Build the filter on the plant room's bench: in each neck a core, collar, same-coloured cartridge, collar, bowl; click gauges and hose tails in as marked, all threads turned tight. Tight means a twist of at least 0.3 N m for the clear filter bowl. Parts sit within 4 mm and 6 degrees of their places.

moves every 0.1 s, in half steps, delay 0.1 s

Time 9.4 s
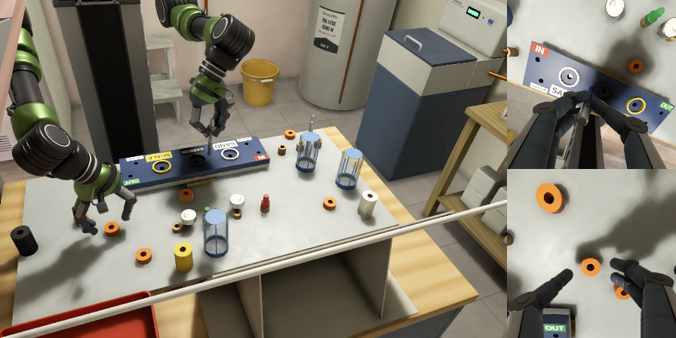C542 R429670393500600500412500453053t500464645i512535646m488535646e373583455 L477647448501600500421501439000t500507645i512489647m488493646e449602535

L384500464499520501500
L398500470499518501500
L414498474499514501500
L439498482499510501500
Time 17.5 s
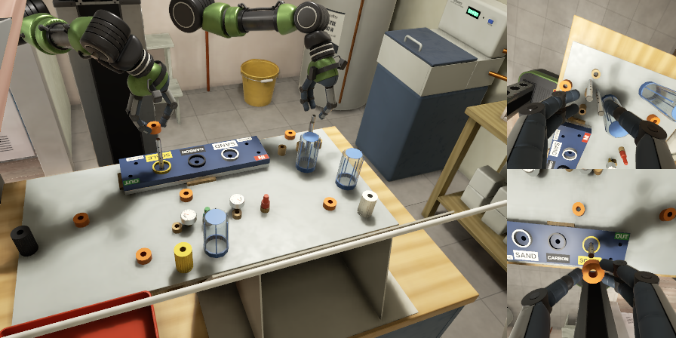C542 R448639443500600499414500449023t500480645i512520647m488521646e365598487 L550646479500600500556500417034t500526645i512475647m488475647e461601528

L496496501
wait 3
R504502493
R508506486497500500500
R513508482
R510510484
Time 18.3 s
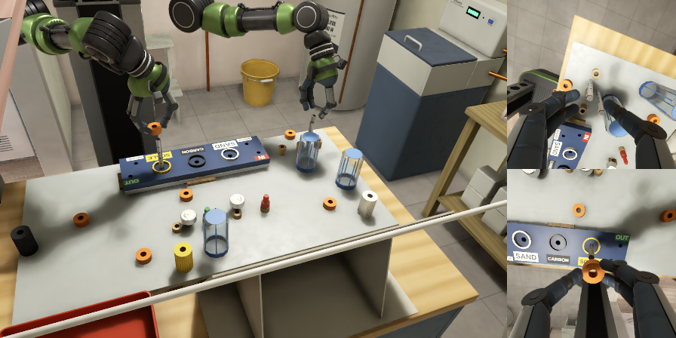C542 R449640442500600499414500449023t500480645i512520647m488521646e366598486 L549646479500600500556500417034t500526645i512475647m488475647e461601529

R506512489
R501514496
R500514500
R497516503
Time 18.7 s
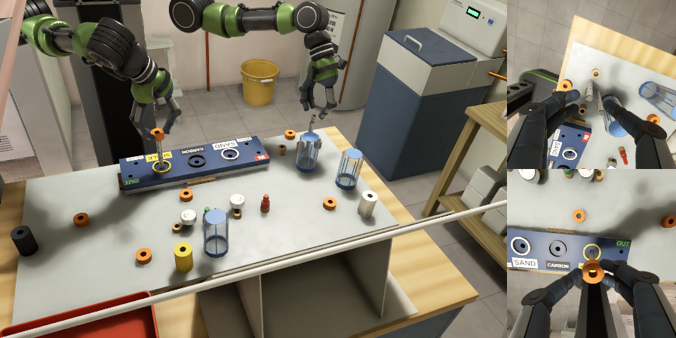C542 R450642439500600498414499449023t500480645i512520647m488521646e368597485 L550646479500600500556500417034t500526645i512475647m488475647e461601529

R497526503
R496540501
R497560500
R497576500
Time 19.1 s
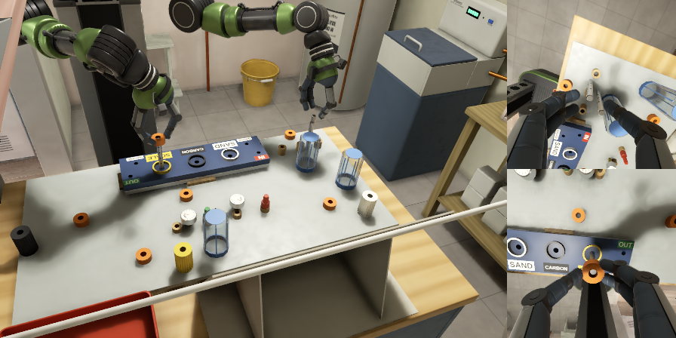C542 R450646440500600498414499449023t500480645i512520647m488521646e367597485 L549646479500600500556500417034t500526645i512475647m488475647e461601529

R497580503
R497576503
R497558503
R497540503
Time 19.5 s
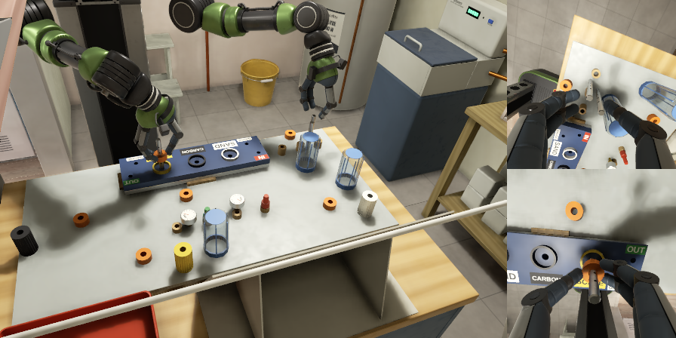C542 R450660440500600499414499449023t500480645i512520647m488521646e367597485 L549646479500600500556500417034t500526645i512475647m488475647e461601529

hold
R499508501
hold
R497498500
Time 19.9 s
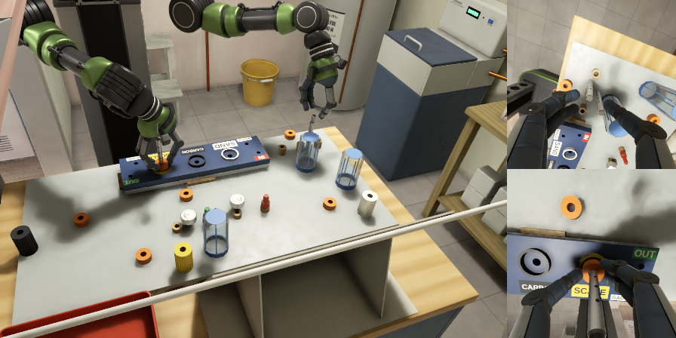C542 R450665440500600498414499449023t500480645i512520647m488521646e368597485 L549646479500600500556500417034t500526645i512475647m488475647e461601529

hold
Rt500506498i500494498m500494498 Lt500496500i500504500m500504500
Rt500502500i500498500m500498500 L499508501t500495500i500505500m500505500
R499496501t500499500i500501500m500501500 L499518501t500495500i500505500m500505500
Rt500498500i500502500m500502500 L499536501t500495500i500505500m500505500
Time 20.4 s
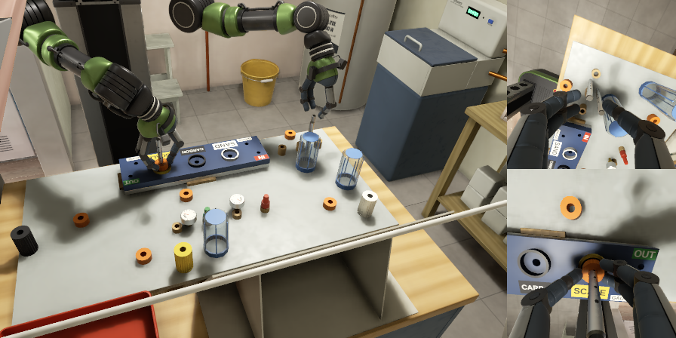C542 R450665440500600498414499449024t500479645i512520647m488521646e368597485 L550647479500600500556500417029t500523645i512478647m488478647e461601529

R499492501t500497500i500504500m500503500 L499548501t500495500i500505500m500505500
R497484503t500496500i500504500m500504500 L497554500t500495500i500505500m500505500
R497470500t500488500i500512500m500512500 L497550500t500495500i500505500m500505500
R497442497500504500500t500489500m500510500 L497538500t500495500i500505500m500505500
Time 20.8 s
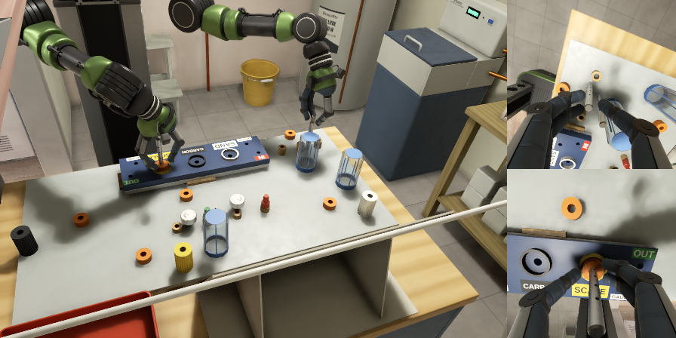C542 R450664440500600498414499449031t500476646i512523647m488524647e367597485 L550654479500600500556500417017t500517645i512483647m488483647e461602529

R496416490500508500500 L497526503t500495500i500505500m500505500
R491400472500518500500 L497514503t500495500i500505500m500505500
R487400453500530500500 Lt500495500i500505500m500505500
R485420438501540501500t500499500i500501500 Lt500495500i500505500m500505500
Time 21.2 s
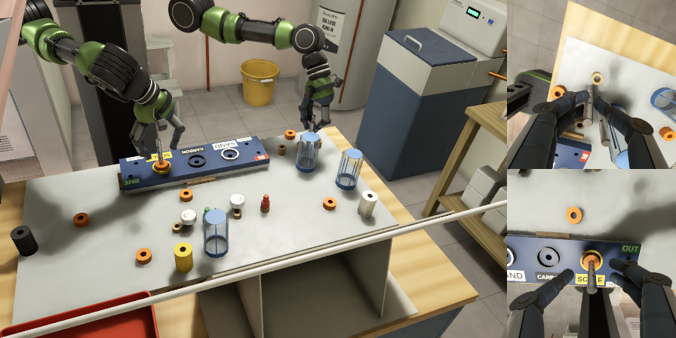C542 R450652438500600498412499453051t500465646i512534647m488534647e367597485 L550660479500600500556500417005t500511645i512489647m488489647e461602529

R484446428501544501500 Lt500499500i500503500m500506500
R484472425503546500500 Lt500497499i500503499m500502499
R484490422501548499500 Lt500496498i500503498m500502498
R484498422501548499500 L499496501t500494498i500505498m500504498
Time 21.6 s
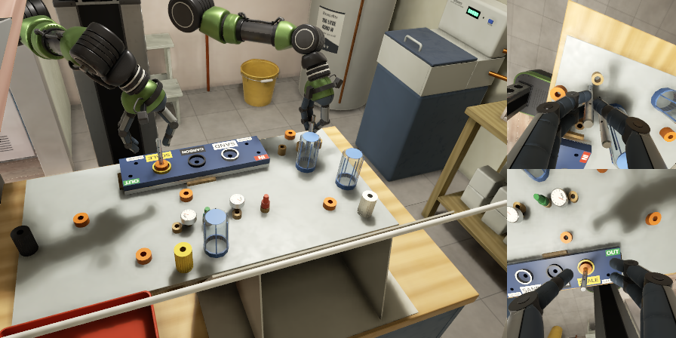C542 R448641426499600499403499476052t500465646i512534647m488534647e368596481 L550660479500600500556500417001t500510646i512492647m488492647e461602529

R483500424499546499500 L499492501
R483502432500540500500 L499482501
R486502444499534499500 L499468501
R490500459499524499500 L496440501
